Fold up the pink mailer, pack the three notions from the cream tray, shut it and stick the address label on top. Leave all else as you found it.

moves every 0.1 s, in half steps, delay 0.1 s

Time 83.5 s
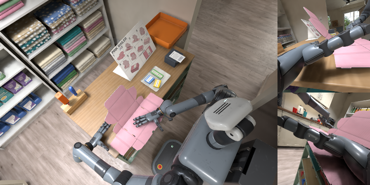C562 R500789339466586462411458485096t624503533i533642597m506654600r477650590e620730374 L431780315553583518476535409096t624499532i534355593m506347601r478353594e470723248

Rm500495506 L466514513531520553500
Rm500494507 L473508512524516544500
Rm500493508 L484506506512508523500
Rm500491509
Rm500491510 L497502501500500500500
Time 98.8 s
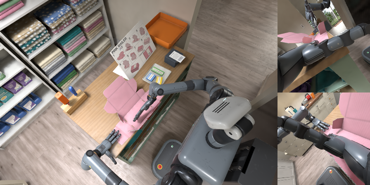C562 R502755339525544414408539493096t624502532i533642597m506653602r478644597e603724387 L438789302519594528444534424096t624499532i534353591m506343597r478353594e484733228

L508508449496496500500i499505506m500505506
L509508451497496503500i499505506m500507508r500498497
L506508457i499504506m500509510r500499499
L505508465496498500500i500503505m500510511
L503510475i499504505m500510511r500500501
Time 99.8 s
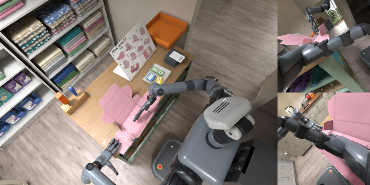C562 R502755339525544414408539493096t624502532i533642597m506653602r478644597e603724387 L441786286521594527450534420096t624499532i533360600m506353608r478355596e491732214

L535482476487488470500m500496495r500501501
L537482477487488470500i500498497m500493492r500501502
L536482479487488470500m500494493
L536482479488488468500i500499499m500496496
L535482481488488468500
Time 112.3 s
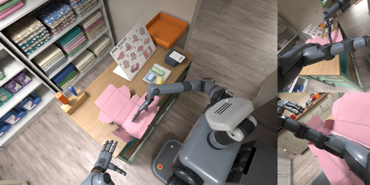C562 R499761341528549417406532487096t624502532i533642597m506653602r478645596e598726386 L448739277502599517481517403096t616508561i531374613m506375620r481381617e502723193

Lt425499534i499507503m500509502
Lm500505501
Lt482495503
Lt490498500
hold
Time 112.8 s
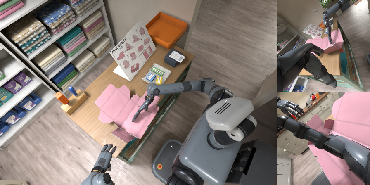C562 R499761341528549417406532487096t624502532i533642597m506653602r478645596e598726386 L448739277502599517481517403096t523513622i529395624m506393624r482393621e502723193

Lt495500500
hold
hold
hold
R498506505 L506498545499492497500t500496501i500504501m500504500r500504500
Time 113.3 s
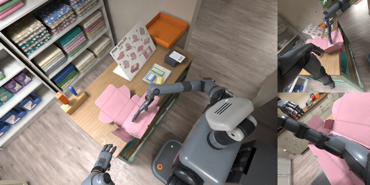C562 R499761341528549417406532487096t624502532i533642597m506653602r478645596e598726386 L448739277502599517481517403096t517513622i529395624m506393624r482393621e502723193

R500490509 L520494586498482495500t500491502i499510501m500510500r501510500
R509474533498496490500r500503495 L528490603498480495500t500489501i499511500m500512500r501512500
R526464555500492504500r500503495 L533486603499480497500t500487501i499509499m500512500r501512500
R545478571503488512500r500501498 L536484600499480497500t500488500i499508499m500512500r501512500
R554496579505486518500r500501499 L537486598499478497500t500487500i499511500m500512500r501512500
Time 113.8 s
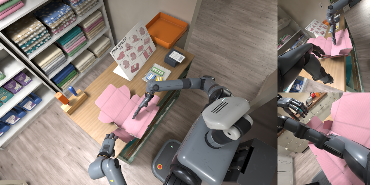C562 R502756348531548418407534485096t624502532i533642597m506653602r478647593e600723388 L453738297504599515495515401079t517502623i528407625m506405624r483405621e496724198

R554506586506486520500 L537494598500472496500t500488500i499513500m500512500r501512500e466522557
R552510589506486520500r500501499 L537504598499466493500t500497500i500502500m500501500r500505500e475530565
R550510588506486520500r500499501 L541516589497460492500t500487500i500506500m500503500r500505500e487534569
R550510588506484520500 L543524579495454491500t500498500i500503500m500504500
R546514587509484524500r500498502 L543532570495452491500t500497500m500505500
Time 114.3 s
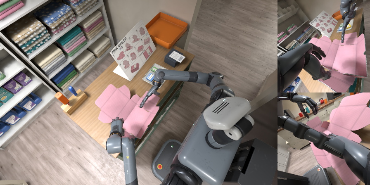C562 R516757370530559425405517475096t624502532i533642597m506653602r478647593e610718390 L463737321505599512523510403055t517488624i527418625m506416624r484419621e487730214

R537518584512484527500r500498503 L538540561496452494500t500498500i500502500m500501500
R516528571514486533500 L529560553496454494500t501486498i499507499m500502499
R496536557516488538500 L521574545497458492500t500498500i500502500m500501500
R484538550519488539500r500500499 L513574530496468494500t500503500i500498500
R479538547521488540500r500502498 L506560516497478497500
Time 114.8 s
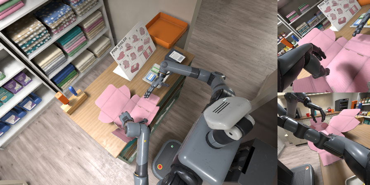C562 R523764391520575436407493463096t624502532i533642597m506653602r478645597e611718390 L473751337508599509562503422036t518476623i526426624m506421624r485421621e493739231

R475538550520490542500r500503497 L501534507499488497500
R473538551520490542500
R468538551519490539500r500501499 L500502500
R468534547518490537500r500501499
R481522529513494524500
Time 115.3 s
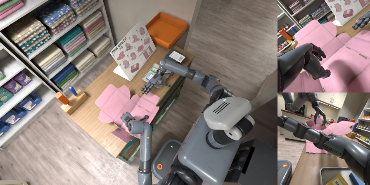C562 R515775407491588454421466450096t624502532i533642597m506653602r478646595e600724388 L473759339509599509570500429046t517484624i526422625m506422624r485421621e496741233

R493508510
hold
R503498499500500500500
hold
hold
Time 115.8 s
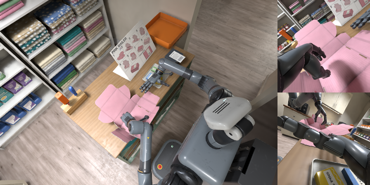C562 R513777410485589457424462447096t624502532i533642597m506653602r478647594e599724388 L473759339508599509570500429046t517484624i526422625m506422624r485421621e496741233

hold
L501500498
L503498497
L505496498
hold
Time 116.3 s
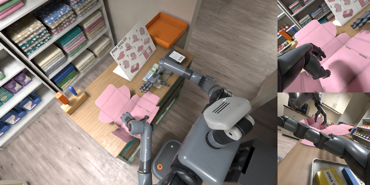C562 R513777410486589457424462447096t624502532i533642597m506653602r478647594e599724388 L474759339509599509570500429046t517484624i526422625m506422624r485421621e497741233

hold
R497500501 L504504502499500502500
R494502504504502502500 L521518521501500507500
R489504504505502504500 L543534541502500514500
R489506506506504507500 L556540551501500518500
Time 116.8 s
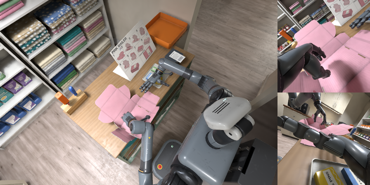C562 R512777410485590459424463447096t624502532i533642597m506653602r478647594e599724388 L477761342505599509570503429046t517484624i526422625m506422624r485421621e499743235

R488506508506504505500 L556540551501500518500
R488506508506504505500 L553540544502500516500
R484504506506504505500 L550534529501500513500e517506521
R485506504505504504500 L542522510501500507500e512504508
R487506505506504505500 L529510493
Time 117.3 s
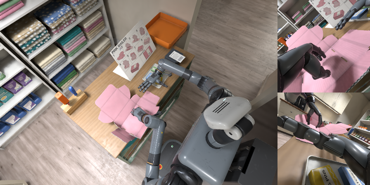C562 R508779412479591464424462447096t624502532i533642597m506653602r478647594e597725387 L491771353490599509569514429046t517484624i526422625m506422624r485421621e504745242

R489506506506506505500 L524506485
R489504506506506505500 L523504482
R486504507506504505500 L525504483
R486504507506504505500 L521506483
R486506507506504507500 L490504478500502496500t499502500
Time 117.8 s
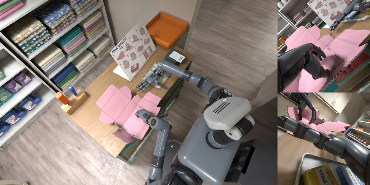C562 R505780414473592470424461449096t624502532i533642597m506653602r478647594e597726386 L498772349490599510569514429044t517483623i526422625m506422624r485421621e507746238

R487506505506504507500 L459502470498504490500t499503500
R483506503505504504500 L442500467497506488500
R484506502505504502500 L440498468499506487500t499502500e468482464
R485504500505504504500 L441496469499506487500
R487502494505502504500 L445496471499506488500t500499500
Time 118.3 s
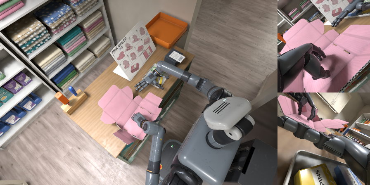C562 R501782416469592475423460450096t624502532i533642597m506653602r478647594e596727385 L488772342499600509567507427047t517485623i526422625m506422624r485421621e502743230

R486502492 L451500473499504488500t500499500
R488502488 L456504476500504491500
R488500488 L472510483500502496500
R491500487 L490514493
R492500488 L500516500
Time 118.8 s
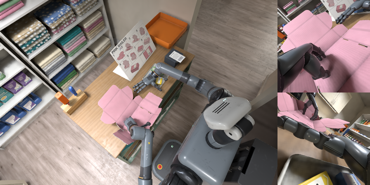C562 R497782414467592478424460449096t624502532i533642597m506653602r478647594e595728384 L476773335509599508565501424046t517485623i526422625m506422624r485421621e497739224

R492500488500502500500e506500501 L500522500
R493500492 L500524500
hold
Lt501499501
hold
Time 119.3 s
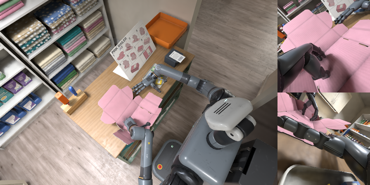C562 R496782411467592478423460450096t624502532i533642597m506653602r478647594e596728384 L476773336508599508565501424047t516485623i526422625m506422624r485421621e496739224

Lm500499501
hold
R495502502 Lt501498500
R494504504 Lm500499501
hold
hold
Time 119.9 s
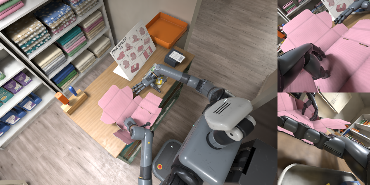C562 R496782411467592478423460450096t624502532i533642597m506653602r478647594e595728384 L476773336508599508565501424047t516485623i526422625m506422624r485421621e496739224

Lt502498501m500498502
hold
R490502493500496500500 Lt502497501
R478502477499488502500
R484502468497480501500
R508502468497478503500 Lt502497500
R528500473497478503500
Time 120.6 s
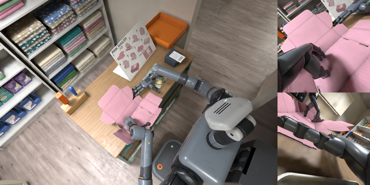C562 R493782407468591475428459444096t624502532i533642597m506653602r478647594e592728384 L476773336508599508565501424046t516485624i526422625m506423625r485421621e496739224

R535502472497476501500 Lm500497501
R532500473497476501500i500500499 Lt502497499
R532500473498478499500 Lm500497501
R525500478500482500500i500501498
R511500490500490500500i500502498 L501524498
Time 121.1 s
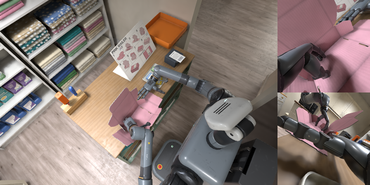C562 R502782399472590467442457431096t624502532i533642597m506653602r478647594e595728384 L476773336508599508565501424047t516485623i526422625m506423624r485421621e496739224

Ri500501500 Lt502496500m500496501
Ri500498503
hold
hold
Ri500501500 Lt503496501
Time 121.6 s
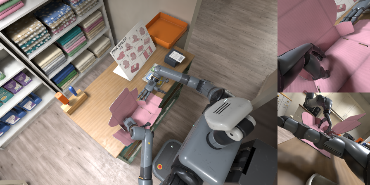C562 R503782397473590466445457429096t624502532i533641598m506653602r478647594e596728384 L476773336508599508565501424047t517485623i526422625m506422624r485421621e496739224

Ri500502498 Lm500497502
R507502490i501504495
R524504467i501505493
R527504449
R515504439i500503495
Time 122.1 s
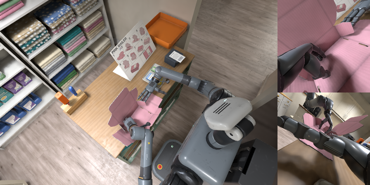C562 R506782394474590466445457429096t624502532i533644595m506653602r478647594e600729383 L476773336508599508564501424046t517485624i526422625m506422624r485421621e496739224

R494504436i500499501m500501499
R474504440i500497504e503508488
R482504463m500501498
R511500500i500498503m500500499r500501498
R537498525m500500501r500503496
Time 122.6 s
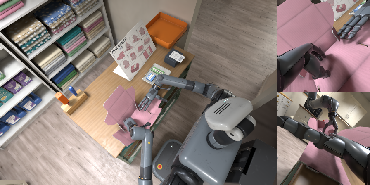C562 R505782379473590466445457429096t624502532i533643595m506653601r478647594e607731378 L476773335508599508564501424046t517485624i526422625m506422625r485421621e496739224

R545498536m500500501r500503495
R554496540495502496500r500503495
R574494544490504489500m500501499r500499500
R588492539485508480500m500504495
R593492527481510474500m500504495r500501499
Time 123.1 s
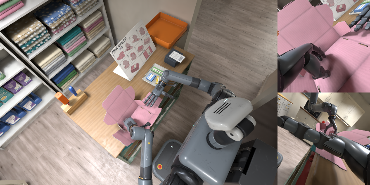C562 R523780388477590463441457432096t624502532i533643596m506653602r478646595e618727379 L476773335508599508564501424046t517485624i526422625m506422625r485421621e496739224

R587492502477512468500m500501498
R576492477473514464500r500502497
R568492461471514463500m500499501r500499500e552472491 Lm500496501
R564492456471514463500m500498502r500498502 Lt503497499
R561490457472514461500r500497503
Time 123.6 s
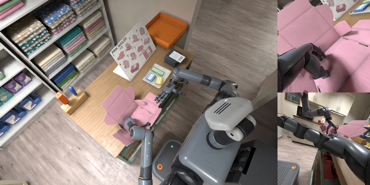C562 R543778384495584446423462448096t624502532i533643596m506655599r478647594e630721377 L476773335508599508564501424046t517484624i526422625m506422625r485421621e496739224

R558488458472514461500
R544492456471516463500
R524500452471516463500
R497504444474512466500
R469504431480508476500 Lt503496501
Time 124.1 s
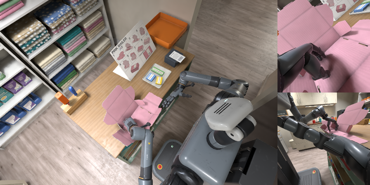C562 R557775371512565425407481468096t624502532i533643596m506653601r478644596e640715373 L476773335508599509564502424046t517485623i526422625m506422624r485421621e497739224

R462504443489506486500
R477502472
hold
hold
Lm500497502
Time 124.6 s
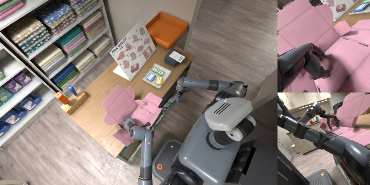C562 R552775359516556419404490474096t624501532i533643596m506653601r478644596e639717372 L476773335508599508564501423046t517484624i526422625m506421624r485421621e496739224

hold
R494500504
R483492512e492498514
R469482521
R460476526
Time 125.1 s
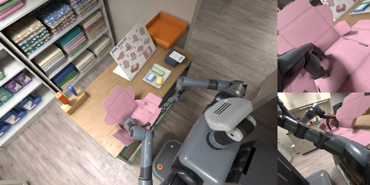C562 R550774361516556419404490474096t624501532i533643596m506653601r478644596e638717373 L476773335508599508564501424046t517484624i526422625m506422625r485421621e496739224

R458476525
R457478518 Lm500497501
R456478509m500501499 Lt503497500
R453482497m500501499
R455488484
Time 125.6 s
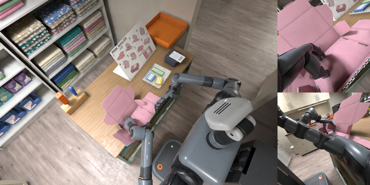C562 R540767365516556419404490474096t624501532i533643596m506650605r478644596e632718378 L476773335508599508565501424046t517484624i526422625m506421625r485421621e496739224

R461494469m500504496
R469500462m500505494
R480506456m500505494
R488510457m500504494 Lt502498500
R494510473m500502498 Lm500498501
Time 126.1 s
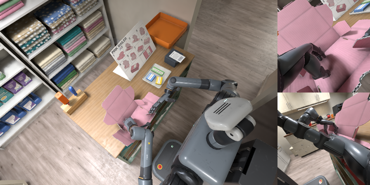C562 R532767355516556418404490474096t624501532i533643596m506656597r478644596e629722377 L476773335508599508565501424046t517484624i526422625m506421625r485421621e496739224

R497504497i500499501m500498503
R502498525i500499502m500496506 Lt502498501
R508494550500498500500i500498502m500494507
R518498563503498503500i500498502m500492509
R524502563506498507500i500499500m500495505 Lt501499500
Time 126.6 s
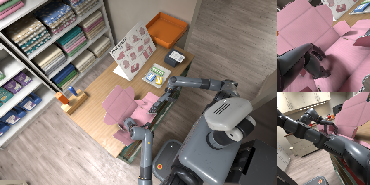C562 R534766362515557419404488474096t624501532i533641598m506651603r478644596e629721378 L476773335508599508565501424046t517484624i526422625m506421625r485421621e496739224

R526506560507496508500i500501499m500500499e504484511
R527508558510494511500m500503496
R527516543517492525500i500501499m500504496
R529526528525490537500
R527530519527490543500 L501524498m500498501
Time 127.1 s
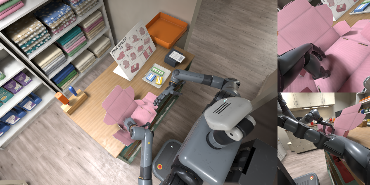C562 R542770374507570429410474466096t624501532i533642597m506653601r478644596e632719377 L476773336508599508565501424046t517484624i526422625m506422624r485421621e496739224

R525532518528490545500 Lt501499500
R521536516530492544500
R519540515531492543500
R518540515531492543500
R516542514533492543500
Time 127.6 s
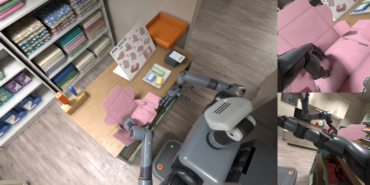C562 R547779379482584449427454450096t624501532i533642596m506653601r478644596e637722369 L476773336508599508565501424046t517484623i526422625m506422624r485421621e496739224

R507552508533496543500
R497564501530498540500
R486582487521502531500e486534463 Lt500499501m500499502
R476586476512506521500e476534470
R480558480507506510500
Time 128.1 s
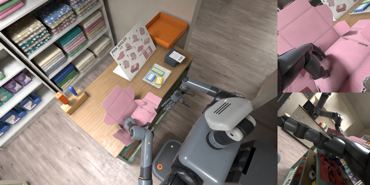C562 R547796379453583470445446436096t624501532i533643596m506653601r478644596e637729359 L476773336508599508565501424046t517484624i526422625m506422625r485421621e496739224

L501524498499500497500
R497504501 Lt500499500m500498501
hold
R495500502500500500500
R478500505502502501500
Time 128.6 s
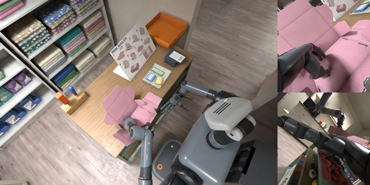C562 R545801377450582473445446436096t624501532i533643596m506653601r478644596e635732356 L476773336508599509565501424046t517484624i526422625m506422625r485421621e496739224

R460498511503504503500
R454492514506502505500
R456484515510498507500 Lm500498500
R466472517516490509500
R477462522520484509500
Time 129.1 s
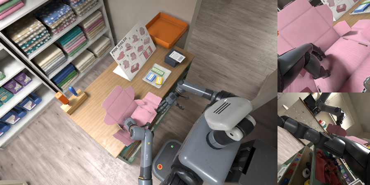C562 R535797381446581479449448431096t624501532i533643596m506653601r478644597e630734358 L476773336509599508565501424046t517484624i526422625m506421624r485421621e496739224

R474456528521480507500r500499502 Lt499500500
R466458533519478506500r500498503 Lm500499501
R454464539515478500500r500498503
R449470541508480493500r500502498
R460474526496492485500r499506493 Lt499501500
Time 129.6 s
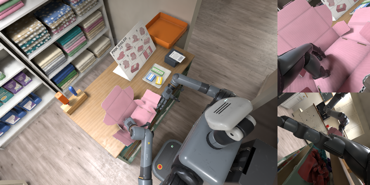C562 R527788388447583481465459416096t624501532i533643596m506653602r479640602e625732367 L476773336508599508565501424045t517483624i526422625m506421624r485421621e496739224

R477480507486504478500r499508491 Lt499503500
R488482497480512476500m500502497r499507491
R491482496480514476500r499505493 Lt499505500
R491482496479512478500m500503495 Lt498506500
R488478492479512478500m500504494r500501498 Lt498508500m500500501
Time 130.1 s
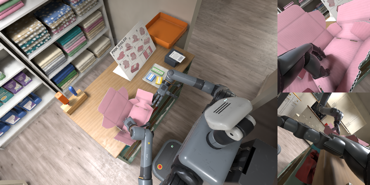C562 R523782390463588472453456423096t624501532i533643596m506652602r478647593e619730374 L476773336508599509565502424042t518480623i526422625m506421624r485421621e497739224

R481474483488510479500m500506493r500497503e500488515 Lt498508501m500500502
R476472471497506483500m500502498r501493508 Lt498509501
R474476464506504487500m500498504r501493509 Lt498509501
R473482464509502489500r500496505 L504524495
R474490464511500490500m500496505r500496505 Lt498508501
